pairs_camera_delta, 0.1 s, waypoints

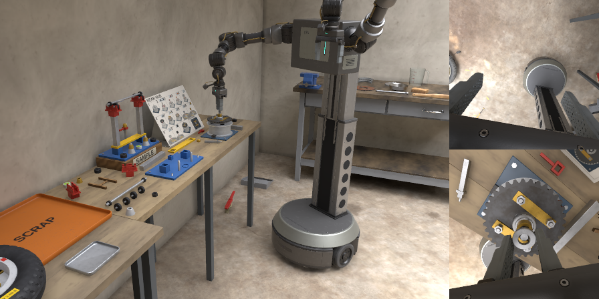R -31 -250 2425, 0 94 35, -43 -31 85, 31. L 444 -391 1740, 0 94 35, -58 -29 77, 110. Base. Camera 785, 0 -94 -35

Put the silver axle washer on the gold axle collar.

R: position x=+1 y=+2 z=+0 rotation rx=-0.2 ry=+0.1 rz=-0.1 grip=-31 | L: position x=+0 y=-1 z=+1 | base forward=+1 left=+0 turn_left=+0.0
